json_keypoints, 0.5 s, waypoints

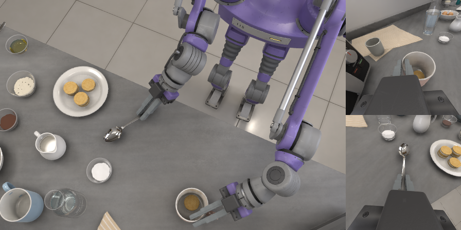R 565 -217 30, 60 -36 -71, -50 -87 2, 10. L 776 54 88, 66 -56 -50, -65 -76 1, 9. Camera 818 24 951, -30 -16 -94, -43 90 -2
{"right": {"points": [493.3, -174.0, 115.5, 572.6, -204.5, 29.4, 557.9, -230.2, 30.1]}, "left": {"points": [697.3, 120.9, 148.2, 767.1, 42.7, 88.0, 785.6, 64.6, 87.9]}}

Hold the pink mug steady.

{"right": {"points": [568.2, -163.6, 210.9, 608.7, -218.4, 111.6, 604.7, -235.5, 121.5]}, "left": {"points": [696.9, 120.2, 147.5, 769.8, 45.4, 87.6, 782.7, 60.7, 87.5]}}
